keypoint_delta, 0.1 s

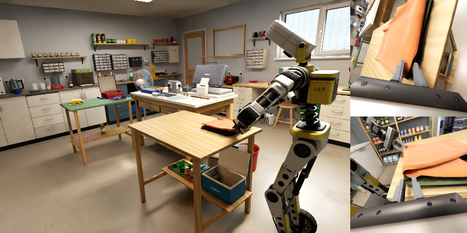R 581 498 1539, -68 30 -67, -71 -1 71, 18. L 393 492 1337, -14 57 81, 45 76 -46, 23. Base. Camera 549, -1 27 96, 100 5 0

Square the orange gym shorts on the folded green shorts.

R500500500 L502500490 B500500500
